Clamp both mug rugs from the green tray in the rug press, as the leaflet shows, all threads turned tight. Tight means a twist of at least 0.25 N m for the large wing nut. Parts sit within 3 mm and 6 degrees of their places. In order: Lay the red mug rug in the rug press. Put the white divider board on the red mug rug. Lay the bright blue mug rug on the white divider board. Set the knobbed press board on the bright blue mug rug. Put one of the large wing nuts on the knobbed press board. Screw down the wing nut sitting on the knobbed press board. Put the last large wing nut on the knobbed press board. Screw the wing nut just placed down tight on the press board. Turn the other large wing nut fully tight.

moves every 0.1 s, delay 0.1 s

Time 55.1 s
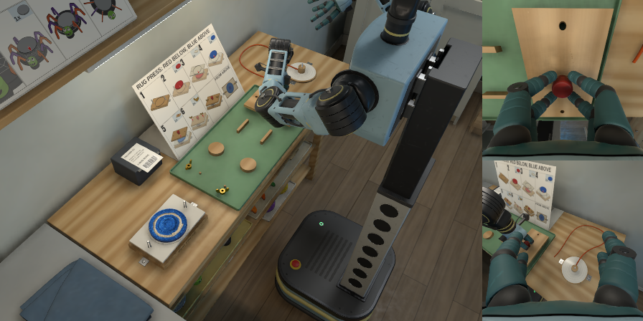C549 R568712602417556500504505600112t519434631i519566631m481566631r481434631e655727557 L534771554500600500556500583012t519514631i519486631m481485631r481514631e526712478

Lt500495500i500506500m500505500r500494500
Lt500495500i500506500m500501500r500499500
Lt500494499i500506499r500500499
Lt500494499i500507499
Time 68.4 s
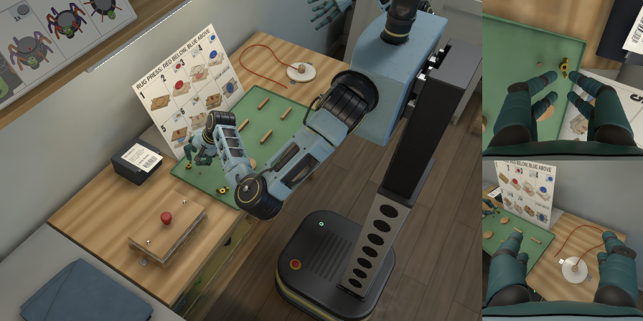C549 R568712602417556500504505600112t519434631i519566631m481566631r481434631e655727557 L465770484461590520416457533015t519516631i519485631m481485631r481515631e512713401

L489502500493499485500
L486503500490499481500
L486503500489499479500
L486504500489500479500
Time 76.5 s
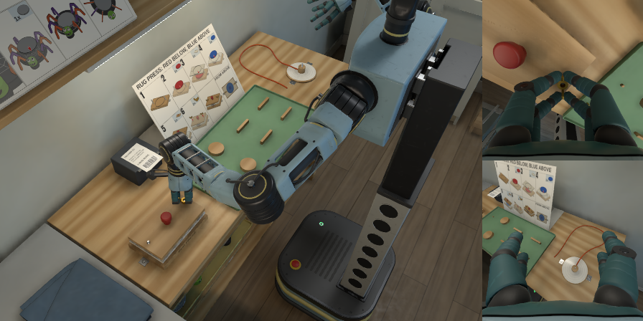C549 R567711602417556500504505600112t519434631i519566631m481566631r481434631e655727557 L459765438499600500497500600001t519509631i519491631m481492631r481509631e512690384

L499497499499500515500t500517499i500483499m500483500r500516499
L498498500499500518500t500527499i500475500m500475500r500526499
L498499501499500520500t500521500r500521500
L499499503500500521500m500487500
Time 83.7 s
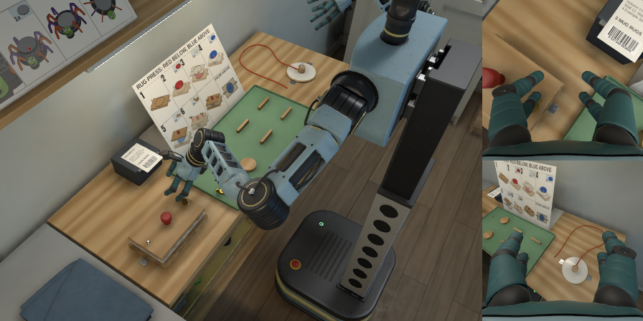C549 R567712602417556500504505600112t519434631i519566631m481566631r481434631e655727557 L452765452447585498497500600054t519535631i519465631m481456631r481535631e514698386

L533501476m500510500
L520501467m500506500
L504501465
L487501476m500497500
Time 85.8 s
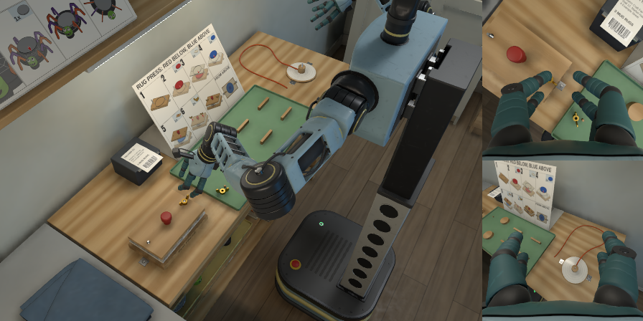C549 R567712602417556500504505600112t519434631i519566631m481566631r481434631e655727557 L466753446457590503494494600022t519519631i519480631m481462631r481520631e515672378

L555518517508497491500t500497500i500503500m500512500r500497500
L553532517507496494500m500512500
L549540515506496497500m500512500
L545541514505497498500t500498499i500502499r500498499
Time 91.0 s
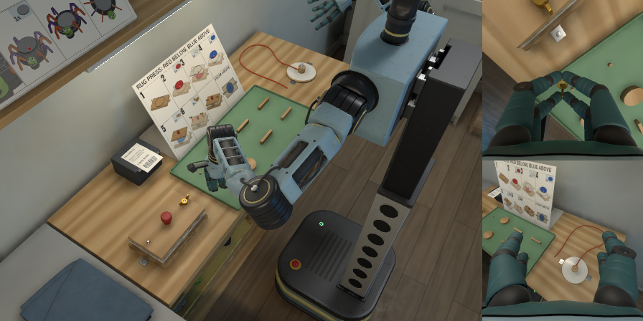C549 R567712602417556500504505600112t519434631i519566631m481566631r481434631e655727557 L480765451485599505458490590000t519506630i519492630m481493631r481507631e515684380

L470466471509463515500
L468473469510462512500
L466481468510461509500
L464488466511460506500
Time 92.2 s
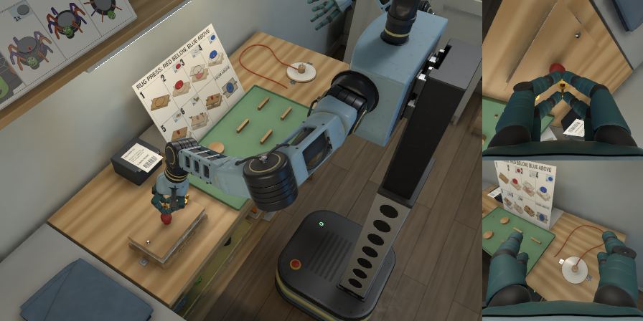C549 R567712602417556500504505600112t519434631i519566631m481566631r481434631e655727557 L446753421474597495405474482000t519506630i519492630m481493631r481507631e514674379

L473505475508467482500
L475508477506472484500
L479511480505479488500
L483513484502486492500
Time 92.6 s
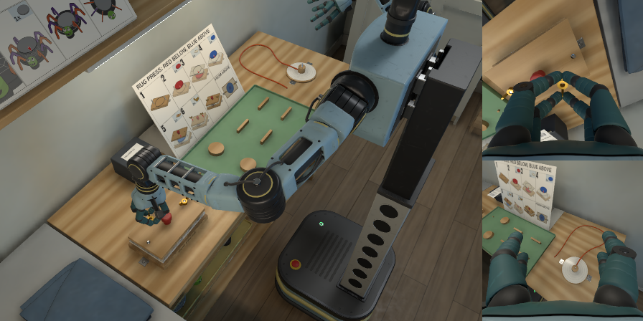C549 R567711602417556500504505600112t519434631i519566631m481566631r481434631e655727557 L437755413495600499415495448000t519506630i519492630m481493631r481507631e510691386

L488512488501492496500
L492510491
L495506495t500483491i500528482
L498503497
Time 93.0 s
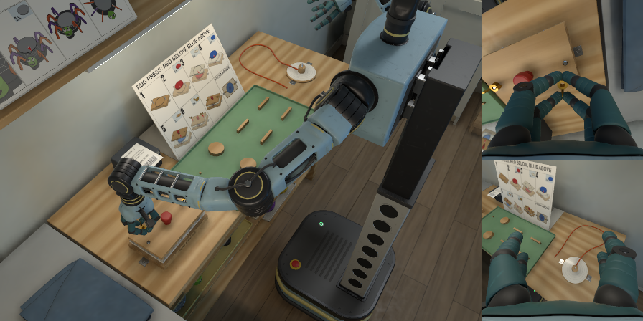C549 R567711602417556500504505600112t519434631i519566631m481566631r481434631e655727557 L433759409501600501420501440000t519506630i519492630m481493631r481507631e507695392

hold
hold
hold
hold
hold
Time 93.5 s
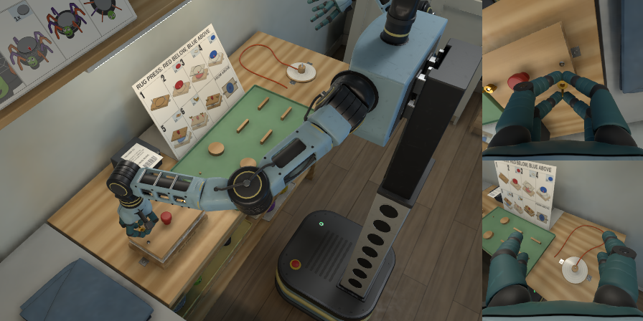C549 R567711602417556500504505600112t519434631i519566631m481566631r481434631e655727557 L432760409500600500420500440000t519506630i519492630m481493631r481507631e507695392

hold
hold
L502499501
hold
hold
L501499500
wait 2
L503500498
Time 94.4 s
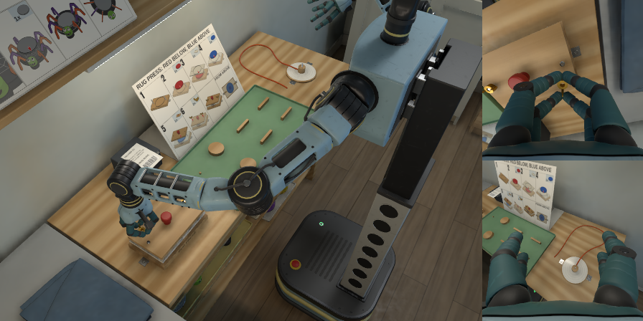C549 R567711602417556500504505600112t519434631i519566631m481566631r481434631e655727557 L433759409500600500420500440000t519506630i519492630m481493631r481507631e507695392

L504501496
L507503491
L510505488
L510506487
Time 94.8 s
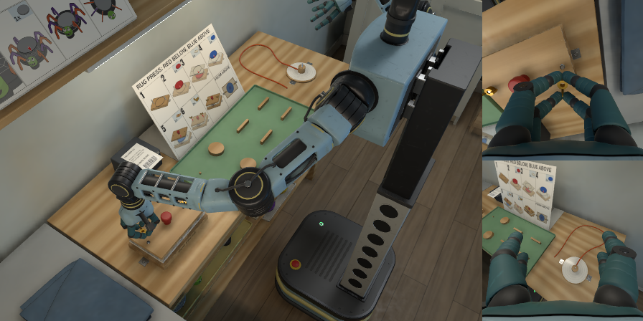C549 R567711602417556500504505600112t519434631i519566631m481566631r481434631e655727557 L434761407500600500420500440000t519506630i519492630m481493631r481507631e508694390

L510506489
L507506492
L504506496
L502506498
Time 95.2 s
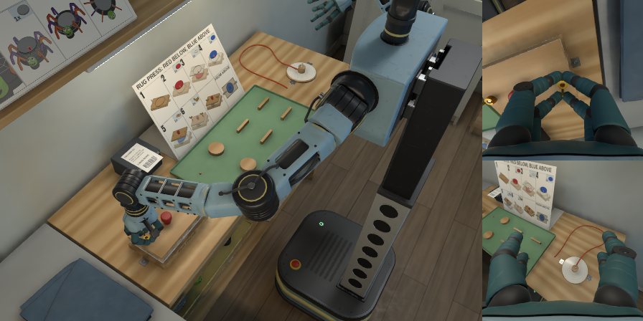C549 R567711602417556500504505600112t519434631i519566631m481566631r481434631e655727557 L436763404500600500420500440000t519506630i519492630m481493631r481507631e510693388

L502506499
L502505500
L502503500500504500500
L501502500500522500500
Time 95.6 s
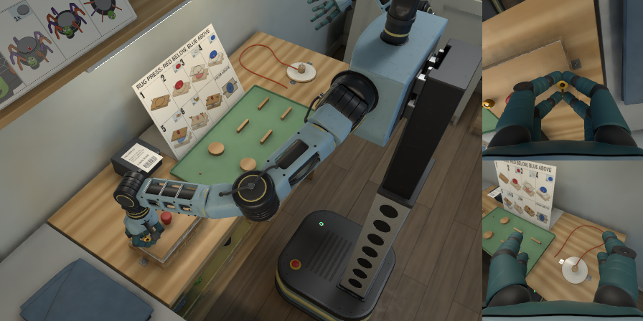C549 R567711602417556500504505600112t519434631i519566631m481566631r481434631e655727557 L436765404500600500420500441000t519506630i519492630m481493631r481507631e510694388

L501500500500543500500
L501500500500560500500
L501500500500568500500
L501500500500571500500
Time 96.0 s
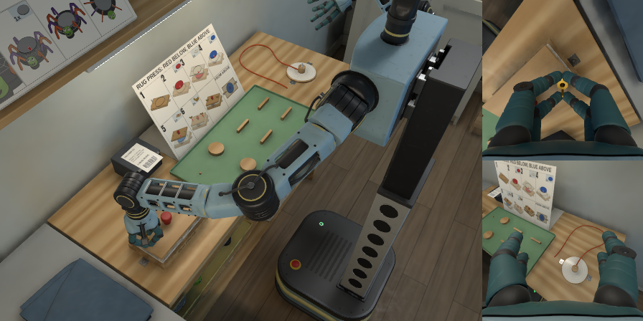C549 R567712602417556500504505600112t519434631i519566631m481566631r481434631e655727557 L436765404500600500401500489000t519506630i519492630m481494631r481507631e509693388

L501500500500572500500
L501500500500573500500t500484491i500528480
L501500500500569501500
L501498500500551501500
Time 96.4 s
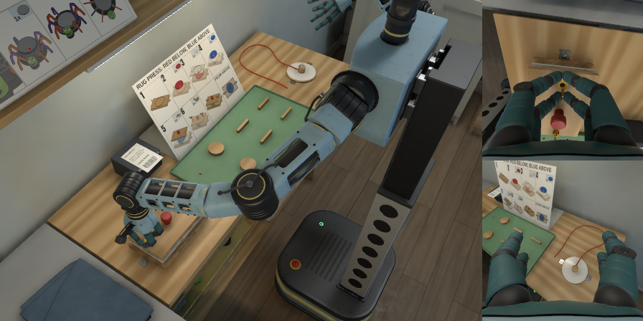C549 R567711602417556500504505600112t519434631i519566631m481566631r481434631e655727557 L436765404501600500422500562000t519506630i519493630m481494631r481507631e509693388

L501495500
hold
hold
hold
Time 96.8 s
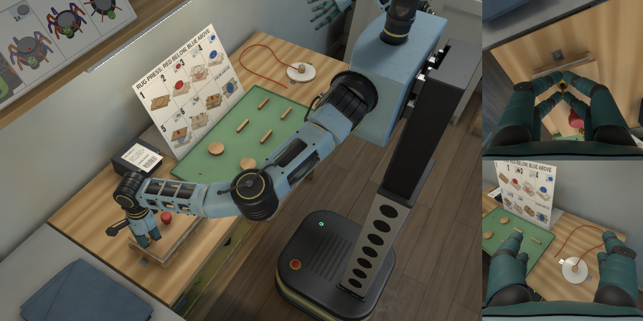C549 R567711601417556500504505600112t519434631i519566631m481566631r481434631e655727557 L436765404500600500440500580000t519506630i519493630m481493631r481507631e509692388

hold
L502496500t500487493i500521487m500522486r500477486
L501497500t500496498i500508496m500508496r500492496
L501496499498500503500t500501500i500499500m500499500r500501500
L501496499496500506500t500503500i500497500m500497500r500503500
L500496499493500509500t500505500i500496500m500496500r500505500
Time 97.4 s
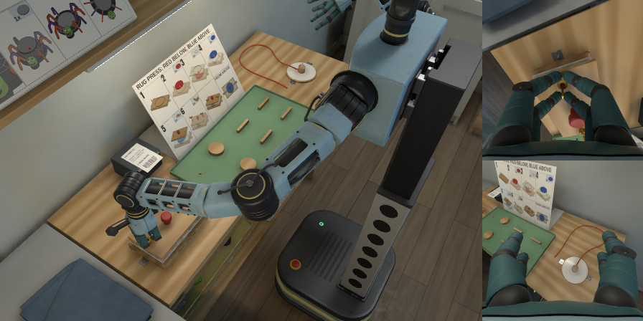C549 R567711602417556500504505600112t519434631i519566631m481566631r481434631e655727557 L436764403498600499440500580002t519509631i519490630m481491631r481510631e510691387

L500498499491500512500t500517500i500482500m500482499r500517499
L499500500489500514500t500526500i500475501m500474500r500527499
L499500500488500516500t500521500i500480500r500521500
L498500501488500516500t500511500i500488500r500512500
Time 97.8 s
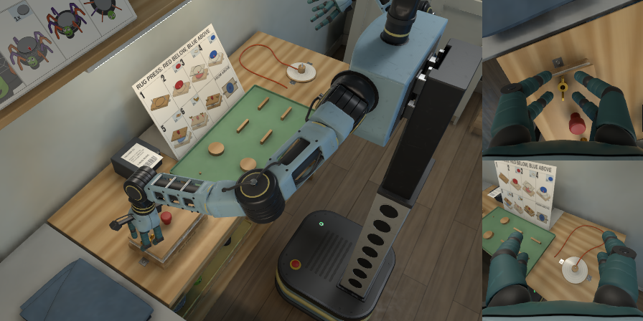C549 R567711602417556500504505600112t519434631i519566631m481566631r481434631e655727557 L435764403484598488440500580046t519532631i519470631m481470631r481531631e512687383

L498500502488501517500m500495500
L497500503488501516500
L496500504488501516500
L495500504490500514500
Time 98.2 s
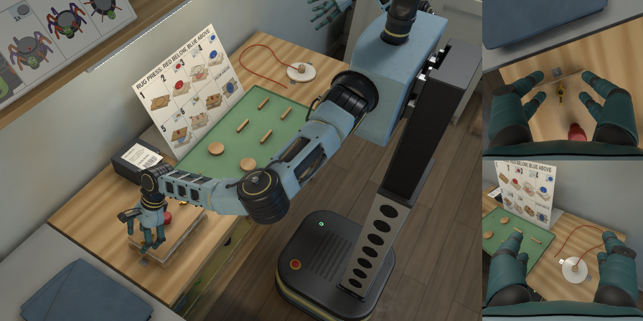C549 R567711602417556500504505600112t519434631i519566631m481566631r481434631e655727557 L433764403467591475440500580054t519535631i519465631m481465631r481535631e513685381

L494500505492500512500
L484500503
L474499503497500504500
L469499510
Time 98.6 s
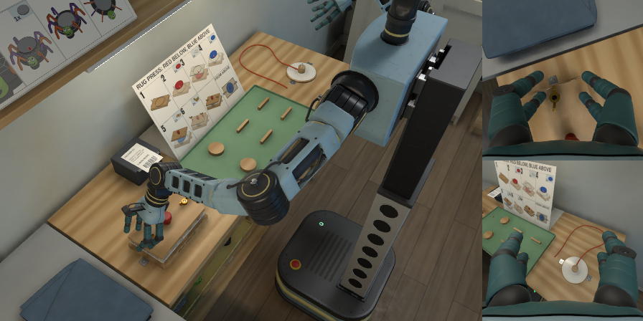C549 R568711602417556500504505600112t519434631i519566631m481566631r481434631e655727557 L429764404458585469440500580054t519535631i519465631m481465631r481535631e512689383

L473499520
L488499528
L504499530
L522499522m500506499
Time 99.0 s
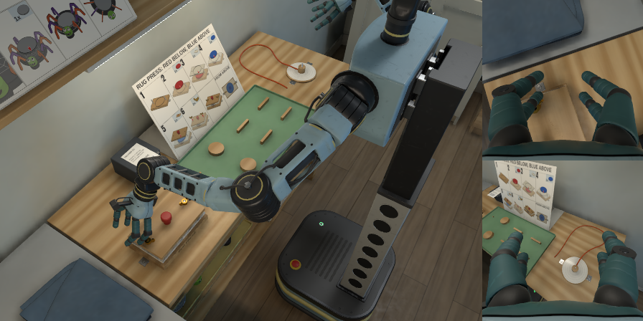C549 R567711601417556500504505600112t519434631i519566631m481566631r481434631e655727557 L423764410458585468440501580054t519535631i519465631m481459631r481535631e509696390

L535500511m500509499
L539501495m500509499
L534500481m500504500
L517500471
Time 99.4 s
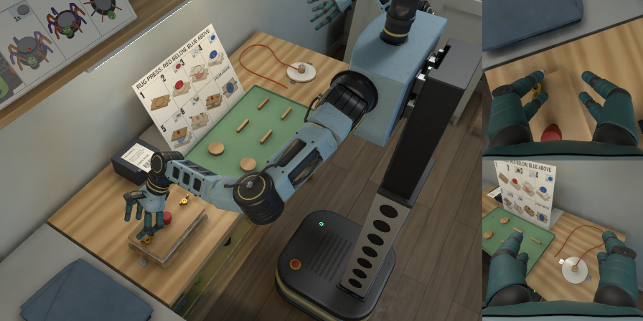C549 R568712602417556500504505600112t519434631i519566631m481566631r481434631e655727557 L433764412457584468441500580054t519535631i519465631m481471630r481535631e512690384

L499500469m500496501
L480500477m500493501
L467500488m500491501
L464500505m500492501
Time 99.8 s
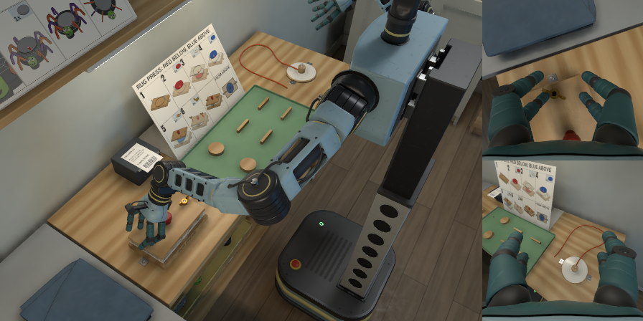C549 R568711602417556500504505600112t519434631i519566631m481566631r481434631e655727557 L430764404458585468440500580054t519535631i519465631m481467631r481535631e512689383

L469501519m500495501
L486500529
L504500531m500503500
L523499523m500506500
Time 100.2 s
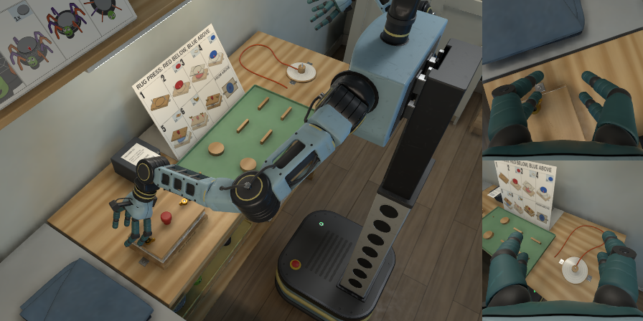C549 R567711601417556500504505600112t519434631i519566631m481566631r481434631e655727557 L423764410458585468440501580054t519535631i519465631m481456631r481535631e509697390

L536499511m500509500
L540500495m500509500
L535501481
L517501473
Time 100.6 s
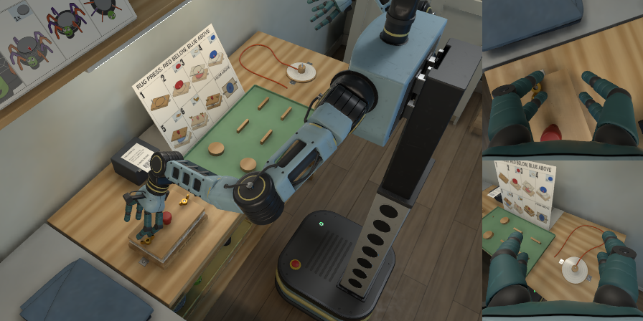C549 R568712602417556500504505600112t519434631i519566631m481566631r481434631e655727557 L432764412457584468440500580054t519535631i519465631m481469631r481535631e512691384

L500501472m500497500
L493500479m500494500
L493500487m500492500
Lm500492500
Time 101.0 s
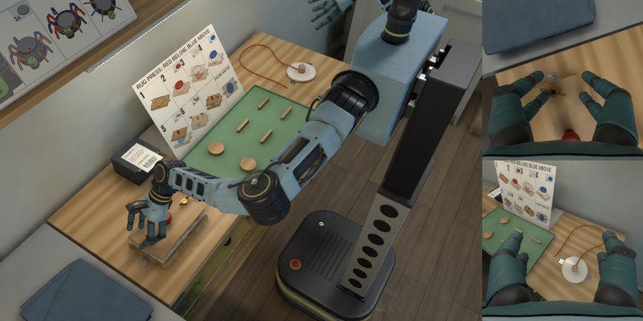C549 R568712602417556500504505600112t519434631i519566631m481566631r481434631e655727557 L432764405458585468440500580054t519535631i519465631m481468631r481535631e513687382

Lm500494500
hold
Lm500497501
L494500499
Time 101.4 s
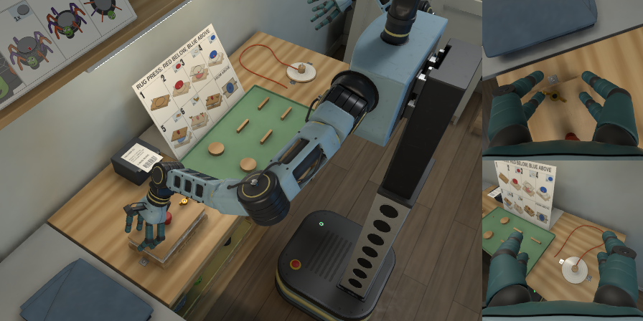C549 R567711602417556500504505600112t519434631i519566631m481566631r481434631e655727557 L432764404458585468440500580054t519535631i519465631m481462631r481535631e513687382

L482500498m500500501
L472499504
L469500514m500504500
L478500525m500505500
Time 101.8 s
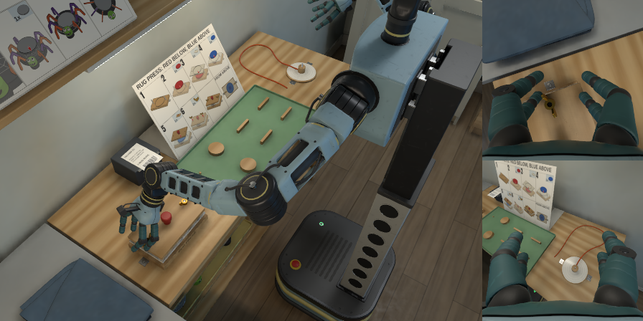C549 R568711602417556500504505600112t519434631i519566631m481566631r481434631e655727557 L425764405458585468440500580054t519535631i519465631m481459632r481535631e511694386

L495500530m500507499
L514499527m500508499
L530499518m500510499
L538499504m500511499
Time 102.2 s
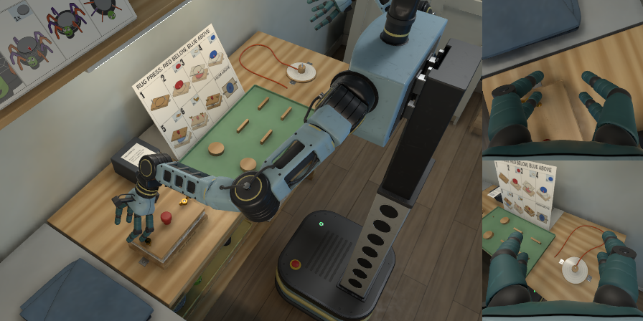C549 R567711601417556500504505600112t519434631i519566631m481566631r481434631e655727557 L425764412458585468440500580054t519535631i519465631m481462631r481535631e510696389

L539500489m500508499
L527501476m500502500
L510501469m500498501
L490501472m500495501
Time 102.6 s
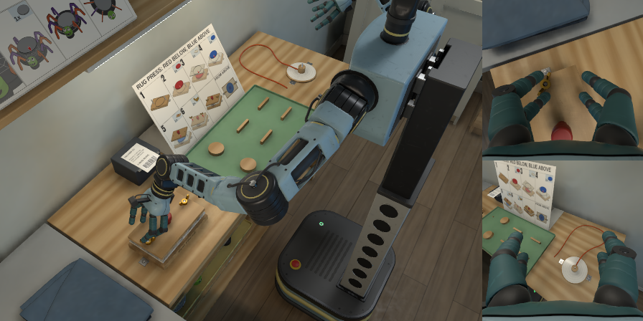C549 R568712602417556500504505600112t519434631i519566631m481566631r481434631e655727557 L434764409457585468440500580054t519535631i519465631m481474630r481535631e513688382

L474501481m500492502
L465500495m500489502
L465501512m500493501
L476500524m500497500
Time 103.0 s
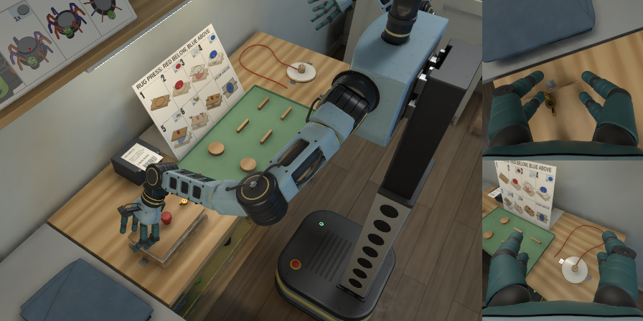C549 R568711601417556500504505600112t519434631i519566631m481566631r481434631e655727557 L425765405459585468440500580054t519535631i519465631m481462631r481535631e511694386

L493500531
L512499528m500504500
L529499519m500507500
L538499504m500510500
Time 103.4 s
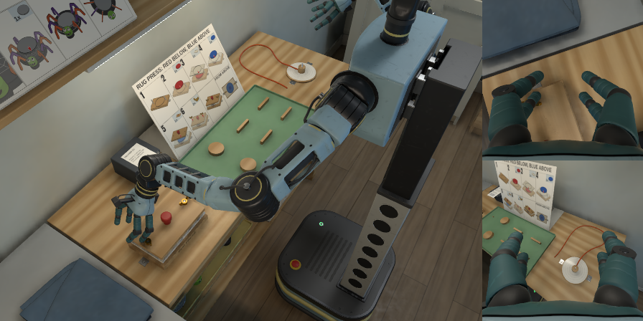C549 R567711601417556500504505600112t519434631i519566631m481566631r481434631e655727557 L425765413458585468440500580054t519535631i519465631m481460631r481535631e510697389

L540500490m500507500
L529501477
L512501469
L492501471m500496500
